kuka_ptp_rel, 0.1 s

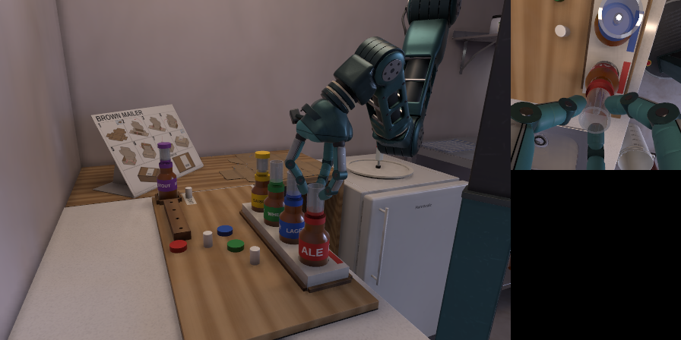R joints -93 25 109 -35 -100 -143, 126 446 1107, 7 7 -100, -76 -64 -9, 25, tips 0 -20 152, 17 10 151, -20 12 151. Torso joints 834. Base. Camera -162 963 1314, 62 -73 -28, -77 -64 0

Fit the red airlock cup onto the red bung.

PTP_REL {A1 -0.03, A2 0.09, A3 0.01, A4 -0.03, A5 -0.10, A6 -0.04}
GRIP(26.1)
SET_index({index_x 1.3, index_y 0.7, index_z 0.2})
SET_middle({middle_x -1.3, middle_y 0.7, middle_z 0.2})
